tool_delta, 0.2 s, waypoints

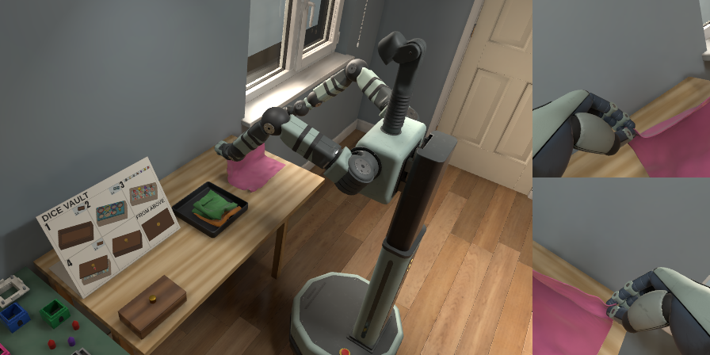R 67 1051 1682, -43 86 -27, -82 -25 51, 0, tips 14 36 103, 19 43 105, 4 41 104, -8 36 47. L -87 1050 1475, 9 87 49, 75 26 -61, 0, tips 14 -37 102, 19 -45 105, 6 -44 104, -9 -36 47. Base. Camera 1194, 5 62 79, 100 -8 0

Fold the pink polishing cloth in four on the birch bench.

R496487506t501510496i498493497m500497498r500499501 L499513507499500499500t501491496i499505498m500506497r500500500 B500500500
